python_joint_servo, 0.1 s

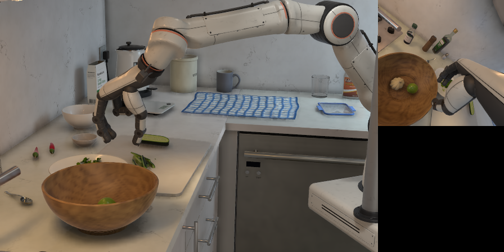R joints -85 31 68 -54 71 31, 228 710 203, 11 -10 -99, 73 69 1, 56, tips 22 29 176, 33 106 178, 9 106 177, -14 57 92, -31 55 83. Torso joints 522. Camera -1175 1110 663, 89 -36 -29, -38 -93 1
arm.servo_j([-1.478, 0.539, 1.179, -0.944, 1.236, 0.538])
arm.gripper.move(0.056)
arm.move_thumb(0.022, 0.029, 0.176)
arm.move_index(0.033, 0.106, 0.178)
arm.move_middle(0.009, 0.106, 0.177)
arm.move_ring(-0.014, 0.057, 0.092)
arm.move_little(-0.031, 0.055, 0.083)
torso.move(0.522)

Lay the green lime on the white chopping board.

arm.servo_j([-1.497, 0.614, 1.145, -0.894, 1.122, 0.505])
arm.gripper.move(0.066)
arm.move_thumb(0.022, 0.023, 0.176)
arm.move_index(0.033, 0.110, 0.178)
arm.move_middle(0.009, 0.109, 0.178)
arm.move_ring(-0.014, 0.057, 0.093)
arm.move_little(-0.030, 0.055, 0.085)
